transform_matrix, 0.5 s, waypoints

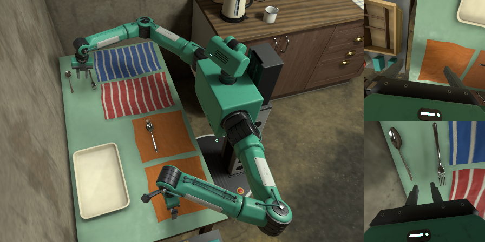R 707 -484 902, 21 0 -98, -98 0 -21, 32. L 459 424 1005, 0 0 -100, 0 -100 0, 110. Base. Camera 577 858 2139, -20 -56 -80, -95 31 2
right matrix: -0.001 -0.977 0.212 0.707 -1.000 0.000 0.000 -0.484 0.000 -0.212 -0.977 0.902; gripper: 0.032
left matrix: 1.000 0.000 -0.002 0.459 0.000 -1.000 0.000 0.424 -0.002 0.000 -1.000 1.005; gripper: 0.110
base: 0.000 0.000 0.000

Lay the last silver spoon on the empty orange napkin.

right matrix: -0.001 -0.975 0.224 0.739 -1.000 -0.002 -0.012 -0.534 0.012 -0.224 -0.975 0.904
left matrix: 1.000 0.000 -0.001 0.459 0.000 -1.000 -0.001 0.424 -0.001 0.001 -1.000 1.005
